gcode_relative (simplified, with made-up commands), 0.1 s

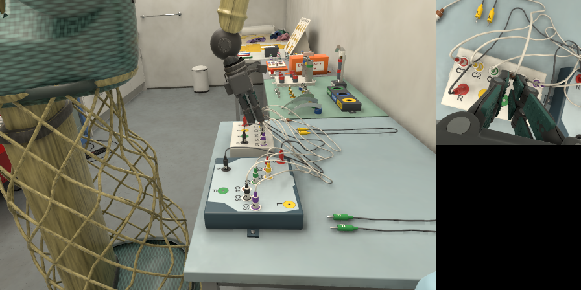R 507 -71 105, 32 -8 -94, -24 -97 0, 11. Base. Camera 291 -896 424, 10 90 -43, 99 -15 -7

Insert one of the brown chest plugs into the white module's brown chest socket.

G91 G1 X0.3 Y0.0 Z-2.2 A-0.2 B-0.5 C0.0 S0.0
